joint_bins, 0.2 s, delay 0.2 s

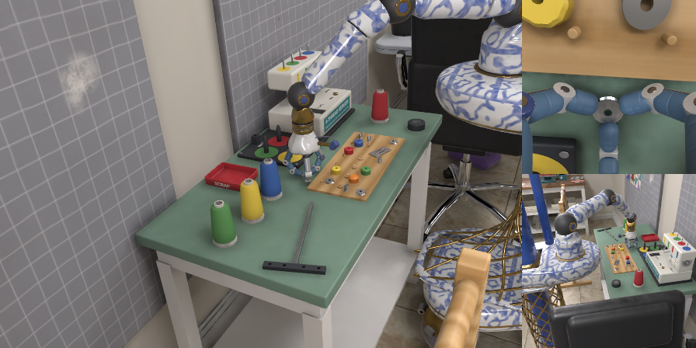R joints -42 75 -3 60 4 44 -26, 510 378 740, 0 0 -100, 43 90 0, 21, tips 0 -19 132, 16 9 132, -16 9 132. Torso joints 585. Base. Camera -53 1479 1470, 47 -73 -50, -86 -50 -10

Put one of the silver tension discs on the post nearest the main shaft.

133 109 129 152 127 123 123 9 128 128 128 128 128 128 128 128 128 128 128 128 128
